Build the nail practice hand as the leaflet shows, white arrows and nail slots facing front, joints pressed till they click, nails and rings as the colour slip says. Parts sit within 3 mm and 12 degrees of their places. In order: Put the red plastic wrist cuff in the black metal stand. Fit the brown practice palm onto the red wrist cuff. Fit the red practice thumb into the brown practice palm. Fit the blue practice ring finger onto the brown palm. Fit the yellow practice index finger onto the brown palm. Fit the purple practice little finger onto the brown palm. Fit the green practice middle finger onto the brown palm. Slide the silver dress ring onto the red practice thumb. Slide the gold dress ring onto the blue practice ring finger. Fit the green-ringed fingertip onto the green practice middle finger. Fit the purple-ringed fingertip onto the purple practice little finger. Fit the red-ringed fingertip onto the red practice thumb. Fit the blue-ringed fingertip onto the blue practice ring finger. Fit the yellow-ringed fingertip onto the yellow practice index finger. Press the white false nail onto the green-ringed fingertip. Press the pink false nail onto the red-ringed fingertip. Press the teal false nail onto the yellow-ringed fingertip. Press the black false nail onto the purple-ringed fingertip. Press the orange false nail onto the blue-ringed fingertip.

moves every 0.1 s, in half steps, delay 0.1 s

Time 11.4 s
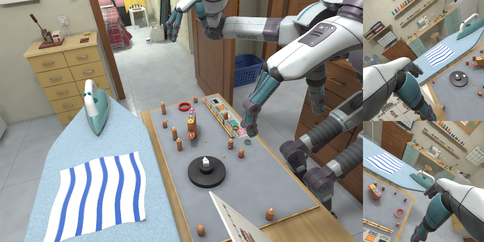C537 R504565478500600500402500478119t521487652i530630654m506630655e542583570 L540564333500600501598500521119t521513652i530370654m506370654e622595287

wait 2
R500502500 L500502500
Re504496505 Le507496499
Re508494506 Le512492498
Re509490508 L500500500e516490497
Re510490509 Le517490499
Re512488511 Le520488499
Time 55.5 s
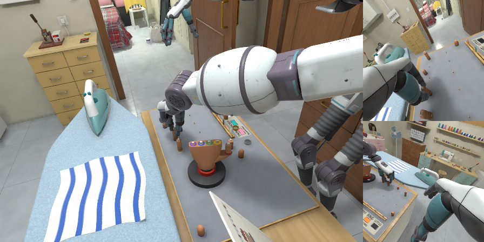C537 R495577511512597477410500456119t521486652i530630654m506630655e595548610 L481628410499600502560502420004t522460653i524425655m508446593e581535324

L500498500t502478493i504521492
L500486500m500500496
L502470499m500500496
L503448495498494501500t503479493m500500496
L508434485500486500500i503521492m500500496
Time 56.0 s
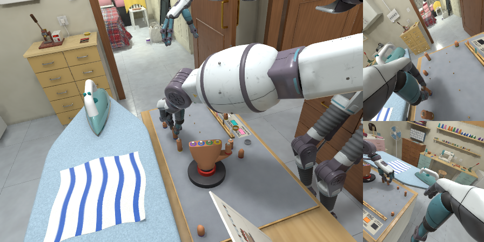C537 R495577511512597477410500456119t521486652i530630654m506630655e595548610 L481625410499600502560502420001t521458653i525426654m508446586e582531323

L519428469500470500500e531414474
L529434450500456500500m500500496e542388473
L534438443500448500500e548388473
L535450442502446499500m500499497e553428467
L535462442500446497500e554478458
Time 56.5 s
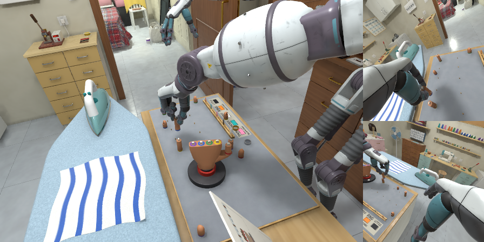C537 R496577511512597477410500456119t521486652i530630654m506630654e595549610 L487608400498600502583503444001t521458653i525426654m509446581e592509315

Re503498500 L533450433500440500500e562502446
L540450426499432498500m500499499
L546454420499426498500
L541440421500426500500e550478469
L544448422499428498500e542474481
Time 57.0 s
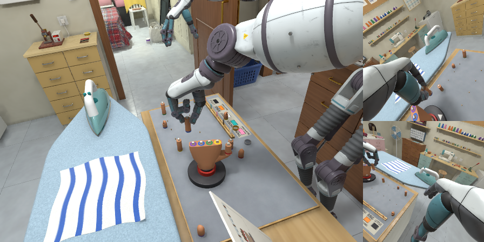C537 R495576510511597477410500456119t521486652i530630654m506630654e595549610 L496596381497600501600503498002t521458653i525426654m508444579e608507304

L541460427499432498500e533476486
L529490450497452497500
L514516473497474497500
L505530491
Lt504479493
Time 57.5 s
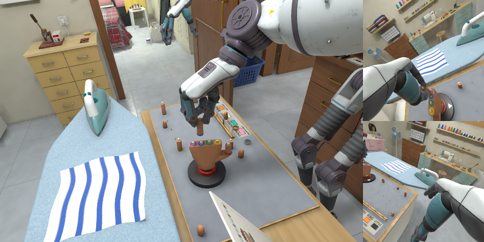C537 R496577511512597477410500456119t521486652i530630654m506630654e595549610 L504592368497600501592502539002t521458653i525426654m508444579e612506301

L498498501
hold
hold
hold
L499504496
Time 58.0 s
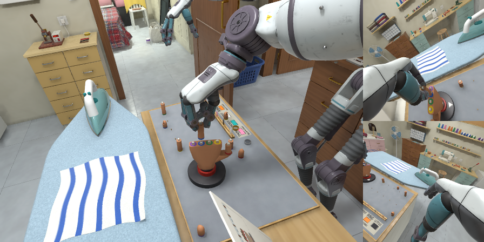C537 R496576511511597477410500456119t521486652i530630654m506630654e595549610 L504592368498600500592502539002t522458653i525426654m508444579e612506302

L498506491499500498500
L499510493
L499510498
L500514500
L500514500
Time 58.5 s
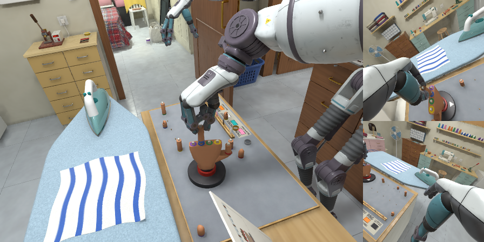C537 R495577511512597477410500456119t521486652i530630654m506630654e595549610 L503594367499600499592502539002t522458653i525426654m508444579e611507301

hold
hold
Lt504478493i502520493
hold
hold
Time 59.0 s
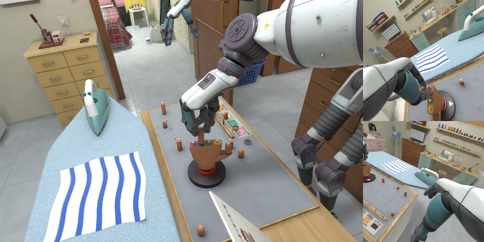C537 R495576511512597477410500456119t521486652i530630654m506630654e595549610 L503596367499600499592502539002t522458653i524426654m509444579e611508301

L500504500
L500510500
L500512500
L500512500
hold
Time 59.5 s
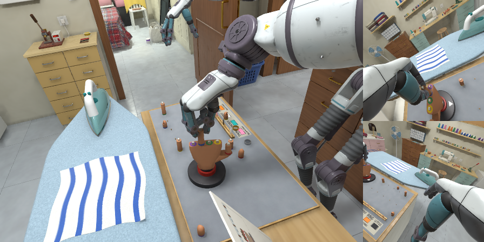C537 R496576511511597477410500456119t521486652i530630654m506630654e595549610 L503597367498600499592502539002t523457653i524425655m509444579e611508301

hold
L499504498
L499498498e498490501
L499496498
Lt503484495i503516495
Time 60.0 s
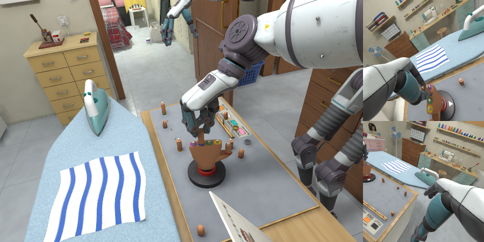C537 R495577511512597477410500456119t521486652i530630654m506630654e595549610 L503596367499600499592502539002t523458653i524426655m509444579e611507302

Lt501494498i501505498
Lt500500499i500499500
Lt499500500
Lt499500500i500499500
Lt500500499i500499500
Lt500502500i499497500
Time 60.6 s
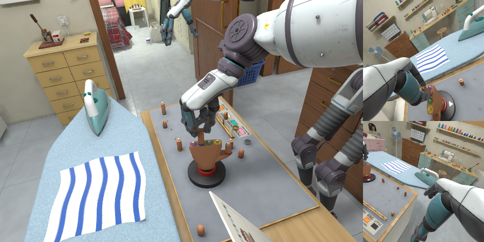C537 R495576511511597477410500456119t521486652i530630654m506630654e595549610 L503596367499600499592502539006t522460653i524424655m509444579e611507302

Lt500506500i499494500m500501503
Lt500510500i499492500m500502505
Lt499507500i499494500m500501509
Lm500500508
hold
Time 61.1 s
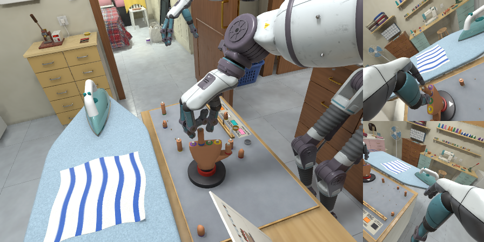C537 R495577511512597477410500456119t521486652i530630654m506630654e595549610 L503596367499600499592502539018t522469653i523415655m509446588e611507302

Lm500500503
Lm500500503
hold
Lm500500502
hold
L500498500
L500480500
L500460503500502500500
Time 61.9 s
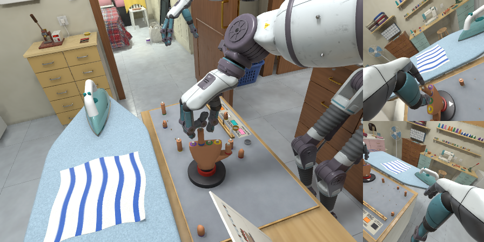C537 R495577511512597477410500456119t521486652i530630654m506630654e595549610 L503596367499600499592502539019t521470653i522415655m509446592e611507302

L490446516500516500500
L478454534500532500500e501480504
L467496551500550500500e483496511
L459544563501560502500e467518514
L457578564501564502500e457540517
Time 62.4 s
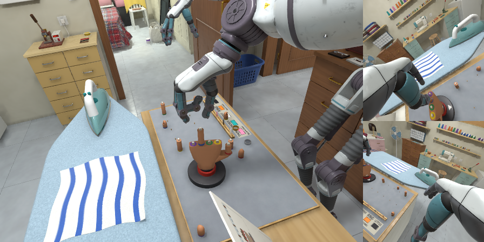C537 R496576511511597477410500456119t521486652i530630654m506630654e595549610 L499588375498600499599502514019t521470653i522415655m509446592e608505304

L457584561501562502500e454542520
L462588558501558502500e448540528
L465586558504556502500
L465582555504554502500
L469586547501548502500
